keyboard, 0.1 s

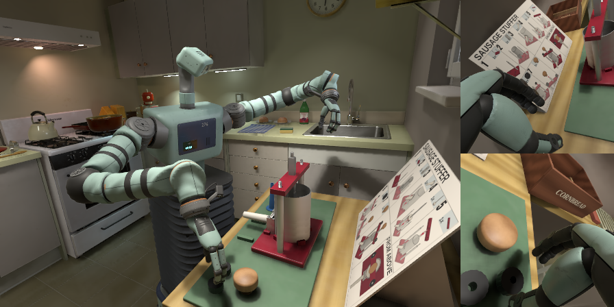R -57 379 444, 0 100 0, 43 0 -90, 53, tips 12 7 105, 18 72 106, 4 71 105. L 341 187 910, -33 94 -9, -27 0 96, 39, tips 13 -13 104, 18 -65 106, 4 -65 105. Base. Camera 448, -2 28 96, 100 6 0

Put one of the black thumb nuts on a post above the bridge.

R> f10
